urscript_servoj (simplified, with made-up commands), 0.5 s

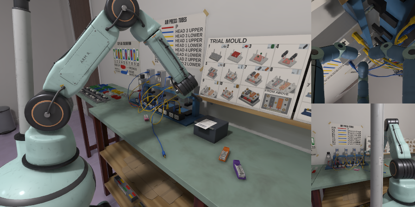R joints 20 26 108 99 59 105, 588 1 178, 67 64 -38, -74 55 -39, 20, tips 0 -18 132, 16 9 132, -15 9 133. Torso joints 202. Base. Camera -111 -610 438, 60 73 -34, 77 -64 -2
servoj([0.3440, 0.4476, 1.8865, 1.7354, 1.0309, 1.8407])
rq_move(220)
set_thumb([0.000, -0.018, 0.132])
set_index([0.016, 0.009, 0.132])
set_middle([-0.015, 0.009, 0.133])
set_torso([0.202])
set_base([0.000, 0.000, 0.0000])

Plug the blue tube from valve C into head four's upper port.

servoj([0.4566, 0.4035, 1.7523, 1.2126, 1.1930, 1.6743])
rq_move(219)
set_index([0.015, 0.009, 0.133])
set_base([0.000, 0.000, 0.0002])
